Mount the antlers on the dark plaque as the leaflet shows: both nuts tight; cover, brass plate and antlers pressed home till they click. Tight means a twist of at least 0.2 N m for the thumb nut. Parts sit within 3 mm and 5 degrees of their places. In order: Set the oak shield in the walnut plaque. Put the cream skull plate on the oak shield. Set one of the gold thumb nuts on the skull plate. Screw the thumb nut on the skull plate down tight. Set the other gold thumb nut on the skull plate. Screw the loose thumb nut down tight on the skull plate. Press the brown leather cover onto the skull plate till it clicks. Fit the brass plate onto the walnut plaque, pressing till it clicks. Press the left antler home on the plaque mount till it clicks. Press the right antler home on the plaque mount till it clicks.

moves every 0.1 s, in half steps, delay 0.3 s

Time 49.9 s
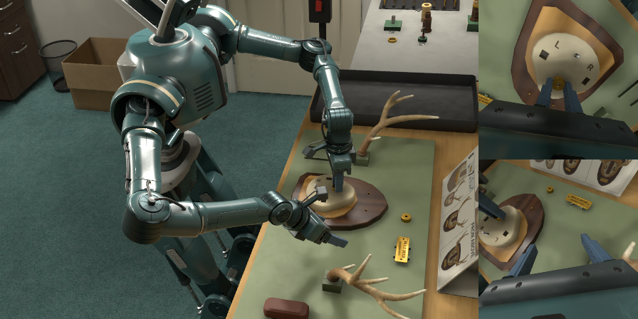C537 R532755509562571532545500411086e435688463 L542760559499600500504500600023e536696633

L499500502499612502500
L499500502499606502500
L499500502499568502500
L499500502499526502500
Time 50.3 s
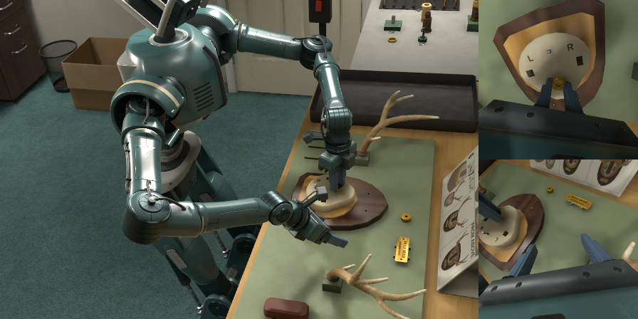C537 R532755509562571532545500411086e435688463 L542760559500600499569501572023e536694633

hold
hold
L499500502499450502510
L499500502500400503500
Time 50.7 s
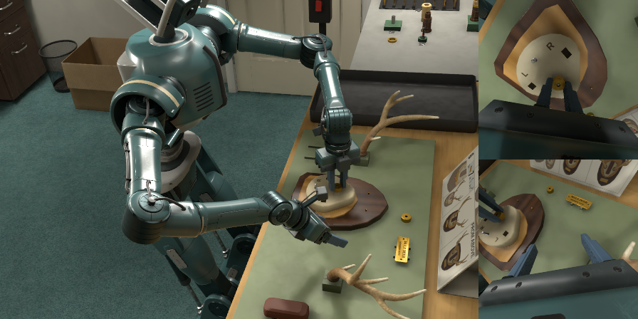C537 R532755509562571532545500411086e435688463 L542760558500600499596501529023e537693633

L500500503502378501500
L500500500502378501500
L500500500502378501500
L502500501502378501500e496518505
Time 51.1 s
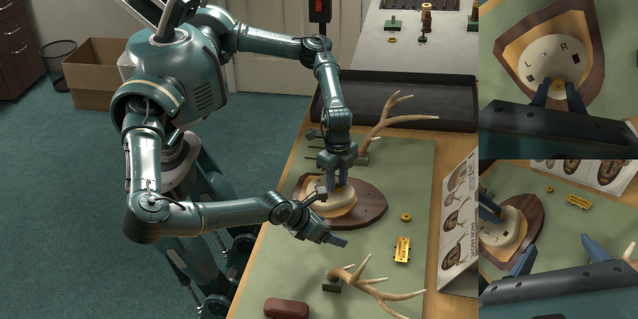C537 R532755510562571532545500411086e435688463 L542760559499600499573501568033e537694633

L502500501502378501500
L500500500502380501500
L500500500503380500500
L498500499502378501500
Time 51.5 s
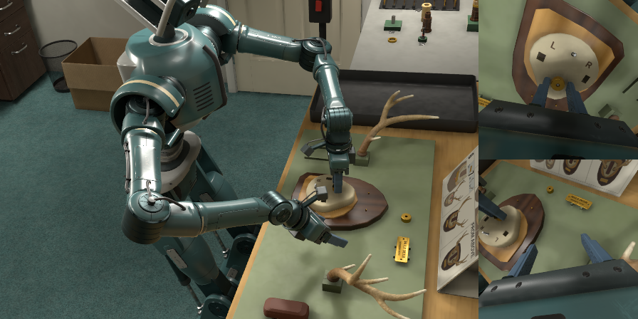C537 R532755509562571532545500411086e435688463 L542760559499600499493501600033e536696634

L498500499502378501500
L500500500502378501500
L500500500502378501500
L500500500503378500500
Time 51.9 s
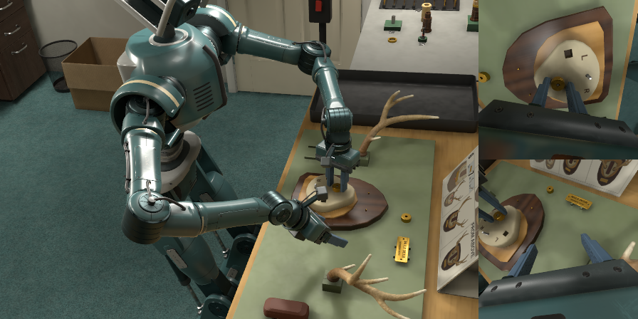C537 R532755509562571532545500411086e435688463 L542759559499600499418500557033e535699634

L500500500503380500500
L500500500502380501500
L500500500502378501500
L502500501502378501500
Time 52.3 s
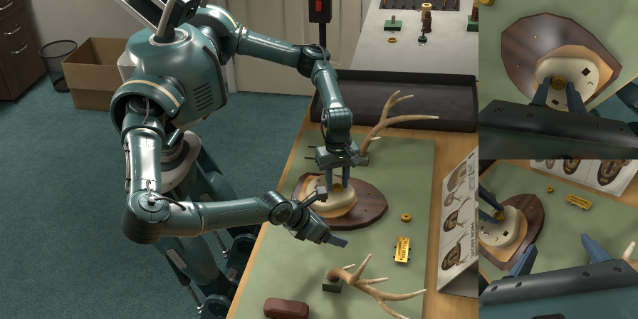C537 R532755510562571532545500411086e435688463 L542760559499600499404499472033e535701634

L500502500503380500500
L500500500503380500500e490524497
L500500500502378501500
L500500500502378501500
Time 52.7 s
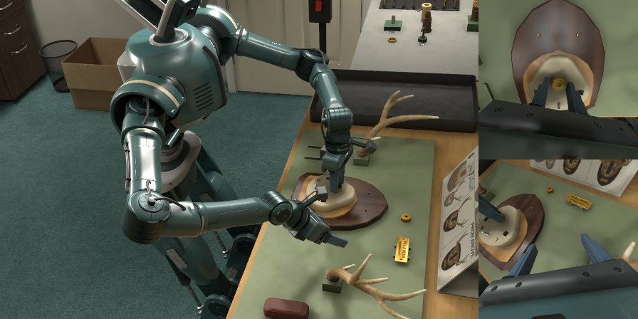C537 R532755510562571532545500411086e435688463 L542760559499600499451498413033e534705634

L500500500502378501500
L498500499502378501500
L498500499503378502500
L500500500503388502500
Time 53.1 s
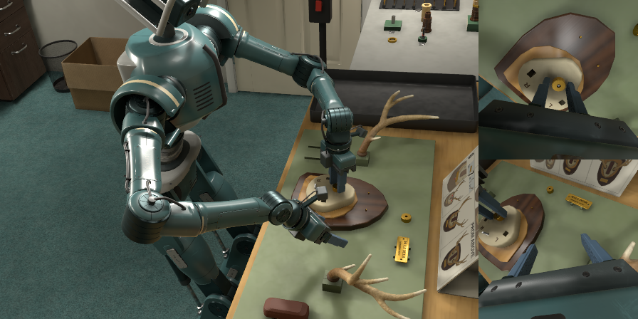C537 R532755509562571532545500411086e435688463 L542759559499600499547499411033e532709634

L502502501503428500500
hold
L498500499500496500500
hold
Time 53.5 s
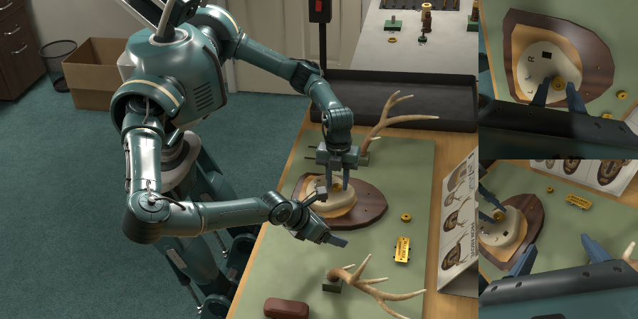C537 R532755509562571532545500411086e435688463 L542759559498600499597501474033e529714633

L500498500500508500467
L500500500498550499500
L500500500498594499500
L500500500498616499500
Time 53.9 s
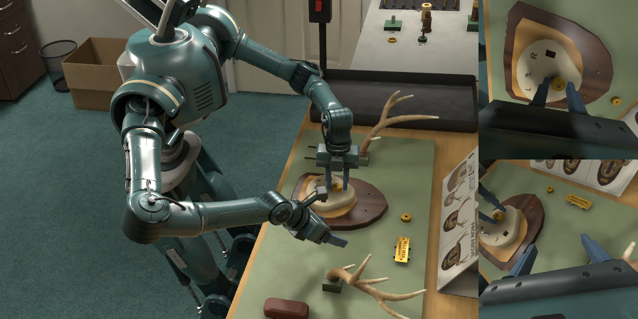C537 R532755510562571532545500411086e435688463 L542760559499600499598501479033e529714632

L500500500497620500500
L499500502497620500500
L499500502498620499500
L499500502498620499500
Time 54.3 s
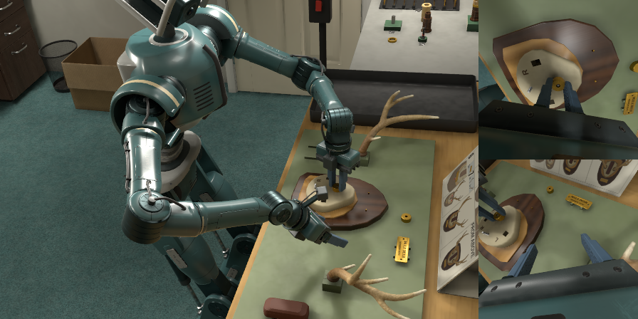C537 R532755509562571532545500411086e435688463 L542760559499600499564500423023e531711633

L499500502497620500500
L499500502497622500500
L499500502497622500500
L499500502497620500500
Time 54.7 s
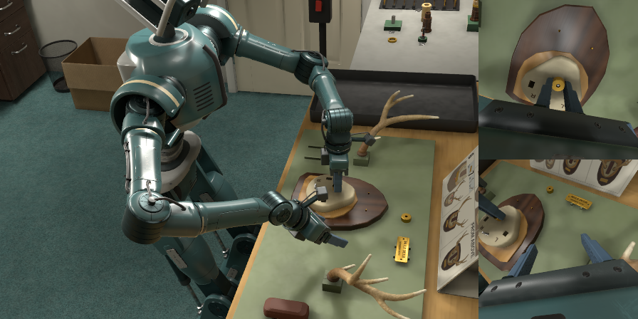C537 R532755509562571532545500411086e435688463 L542760559499600500482499402023e533706633

L499500502497620500500
L499500502497620500500
L499500502497620500500
L499500502497622500500e502496504
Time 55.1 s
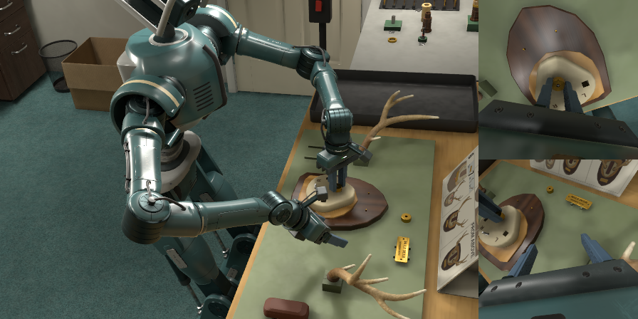C537 R532755509562571532545500411086e435688463 L542760559499600500412499452023e534702633

L499500502497622500500
L500500503497620500500
L500500503497620500500
L502500501498620499500
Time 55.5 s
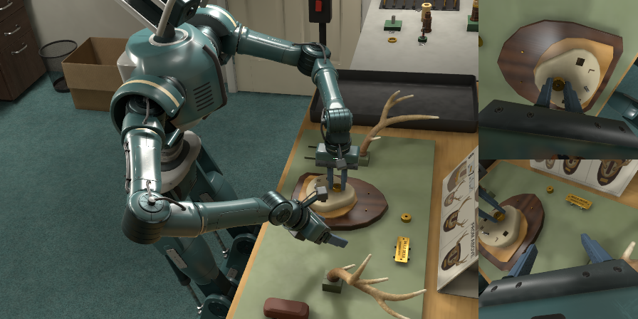C537 R532755509562571532545500411086e435688463 L542760559499600499407500537023e535700634

L502500501498620499500
L502500501497620498500
L502500501496620499500
L500500500496620499500
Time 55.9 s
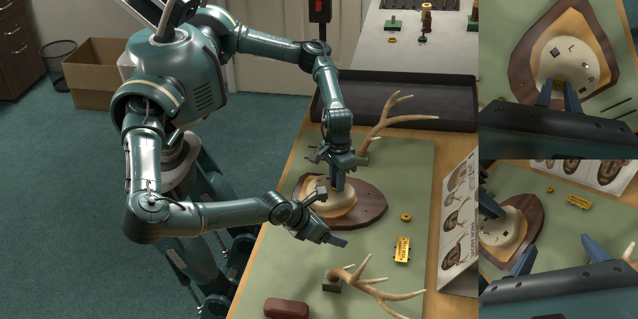C537 R532755509562571532545500411086e435688463 L542760559499600499469500595023e536697633

L500500500497620500500
L500500500497622500500
L500500500497614500500
L500500500497572500500
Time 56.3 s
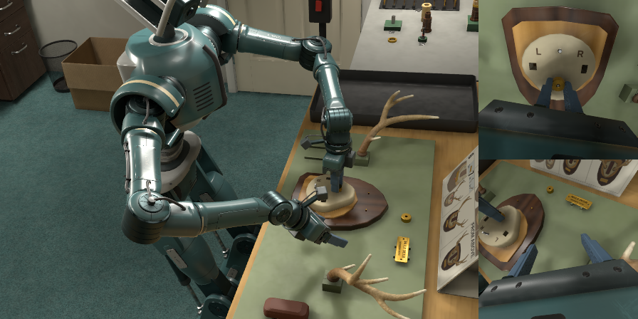C537 R532755509562571532545500411086e435688463 L542760559499600499554501584023e536695633

hold
hold
hold
L500500500499452502510
